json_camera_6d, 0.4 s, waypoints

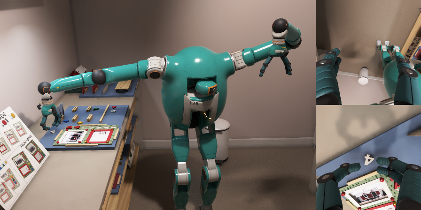R -593 129 1678, 4 93 37, 43 -34 83, 33, tips 0 -25 130, 12 25 131, -12 25 131. L 601 -165 1531, 3 93 35, -99 8 -11, 126, tips 0 75 145, 12 -74 147, -12 -74 147. Base. Camera 745, -3 -93 -35
{"right": {"position": [-0.593, 0.129, 1.678], "rotation": [-0.901, -0.129, 0.413, 0.432, -0.344, 0.834], "gripper": 0.033, "thumb": [0.000, -0.025, 0.130], "index": [0.012, 0.025, 0.131], "middle": [-0.012, 0.025, 0.131]}, "left": {"position": [0.601, -0.165, 1.531], "rotation": [0.134, 0.347, -0.928, -0.990, 0.080, -0.113], "gripper": 0.126, "thumb": [0.000, 0.075, 0.145], "index": [0.012, -0.074, 0.147], "middle": [-0.012, -0.074, 0.147]}, "base": [0.000, 0.000, 0.000]}

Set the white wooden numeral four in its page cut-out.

{"right": {"position": [-0.593, 0.155, 1.688], "rotation": [-0.905, -0.127, 0.406, 0.424, -0.344, 0.838], "gripper": 0.028, "thumb": [0.000, -0.022, 0.129], "index": [0.012, 0.021, 0.130], "middle": [-0.012, 0.021, 0.130]}, "left": {"position": [0.601, -0.165, 1.531], "rotation": [0.134, 0.348, -0.928, -0.990, 0.080, -0.113], "gripper": 0.126, "thumb": [0.000, 0.075, 0.145], "index": [0.012, -0.074, 0.147], "middle": [-0.012, -0.074, 0.147]}, "base": [0.000, 0.000, 0.000]}
